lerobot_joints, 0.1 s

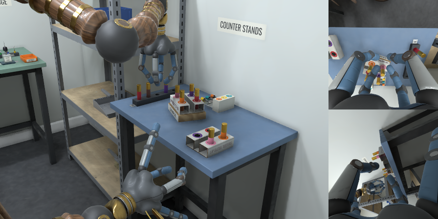R joints 93 22 -133 90 -21 19 -76, 602 59 818, 65 76 1, -70 60 -37, 40, tips 0 -30 179, 146 0 158, 0 30 179, -146 0 157. L joints -31 65 92 116 -65 -99 -91, 540 471 964, 2 0 -100, -99 12 -2, 36, tips 0 28 179, 28 0 179, 0 -28 179, -28 0 179. Torso joints 411. Base. Camera 591 -729 1366, -2 91 -40, 100 3 0
{"right_j1.pos": 93.3, "right_j2.pos": 22.1, "right_j3.pos": -133.4, "right_j4.pos": 90.0, "right_j5.pos": -20.9, "right_j6.pos": 19.2, "right_j7.pos": -76.1, "right_grip.pos": 20, "right_thumb_x.pos": 0.0, "right_thumb_y.pos": -29.8, "right_thumb_z.pos": 178.6, "right_index_x.pos": 145.8, "right_index_y.pos": 0.0, "right_index_z.pos": 157.8, "right_middle_x.pos": -0.3, "right_middle_y.pos": 29.8, "right_middle_z.pos": 178.6, "right_ring_x.pos": -146.1, "right_ring_y.pos": 0.0, "right_ring_z.pos": 157.5, "left_j1.pos": -30.9, "left_j2.pos": 65.3, "left_j3.pos": 92.2, "left_j4.pos": 116.4, "left_j5.pos": -65.2, "left_j6.pos": -98.9, "left_j7.pos": -90.9, "left_grip.pos": 18, "left_thumb_x.pos": 0.0, "left_thumb_y.pos": 27.7, "left_thumb_z.pos": 179.0, "left_index_x.pos": 27.7, "left_index_y.pos": -0.1, "left_index_z.pos": 178.5, "left_middle_x.pos": 0.0, "left_middle_y.pos": -27.8, "left_middle_z.pos": 178.7, "left_ring_x.pos": -27.7, "left_ring_y.pos": -0.1, "left_ring_z.pos": 179.2, "t1.pos": 411.4, "forward.pos": 0.0, "left.pos": 0.0, "turn_left.pos": 0.0}

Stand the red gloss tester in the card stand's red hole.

{"right_j1.pos": 93.3, "right_j2.pos": 22.1, "right_j3.pos": -133.4, "right_j4.pos": 90.0, "right_j5.pos": -20.9, "right_j6.pos": 19.3, "right_j7.pos": -76.2, "right_grip.pos": 21, "right_thumb_x.pos": 0.0, "right_thumb_y.pos": -29.2, "right_thumb_z.pos": 178.7, "right_index_x.pos": 145.2, "right_index_y.pos": 0.0, "right_index_z.pos": 157.9, "right_middle_x.pos": -0.1, "right_middle_y.pos": 29.5, "right_middle_z.pos": 178.4, "right_ring_x.pos": -145.5, "right_ring_y.pos": 0.0, "right_ring_z.pos": 157.5, "left_j1.pos": -25.1, "left_j2.pos": 64.3, "left_j3.pos": 91.8, "left_j4.pos": 116.6, "left_j5.pos": -65.1, "left_j6.pos": -99.4, "left_j7.pos": -96.6, "left_grip.pos": 19, "left_thumb_x.pos": 0.0, "left_thumb_y.pos": 27.9, "left_thumb_z.pos": 179.0, "left_index_x.pos": 28.7, "left_index_y.pos": -0.1, "left_index_z.pos": 179.2, "left_middle_x.pos": 0.0, "left_middle_y.pos": -28.0, "left_middle_z.pos": 179.2, "left_ring_x.pos": -27.6, "left_ring_y.pos": -0.1, "left_ring_z.pos": 179.3, "t1.pos": 411.7, "forward.pos": 0.1, "left.pos": 0.1, "turn_left.pos": 0.0}
